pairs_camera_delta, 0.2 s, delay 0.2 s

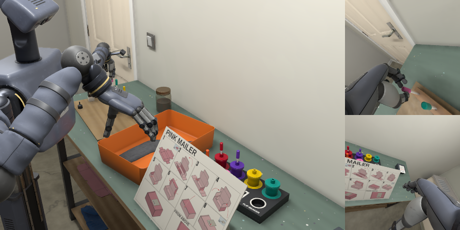R -108 46 954, 2 90 44, 100 -1 -2, 96, tips 15 -12 123, 21 106 124, 4 106 125, -13 107 122, -28 104 102. L -353 -223 2189, 2 90 44, 2 44 -90, 17, tips 15 -31 124, 24 -65 125, 6 -62 125, -10 -41 66, -21 -39 60. Base. Camera 1783, -2 -90 -44

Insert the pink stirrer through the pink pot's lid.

R: position x=+0 y=+0 z=+0 | L: position x=-1 y=+3 z=+1 rotation rx=+0.1 ry=+0.0 rz=+0.0 grip=-11 thumb thumb_x=+0 thumb_y=-6 thumb_z=+0 index index_x=+0 index_y=+4 index_z=+1 middle middle_x=+0 middle_y=+7 middle_z=+0 ring ring_x=+0 ring_y=+0 ring_z=+0 little little_x=+0 little_y=+0 little_z=+0 | base forward=+0 left=+0 turn_left=+0.0
